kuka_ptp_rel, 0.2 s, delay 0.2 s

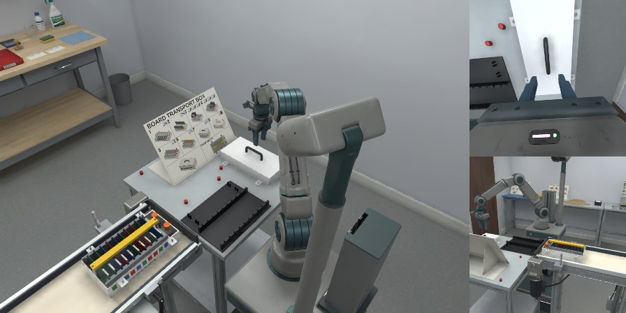R joints 42 33 2 89 -1 58 -40, 486 -356 149, 0 1 -100, 1 -100 -1, 43. Torso joints 562. Base. Camera -246 622 1090, 51 -57 -65, -75 -67 -1

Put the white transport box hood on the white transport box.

PTP_REL {A1 -0.41, A2 2.57, A3 -0.05, A4 -0.13, A5 -0.09, A6 -2.44, A7 0.41}
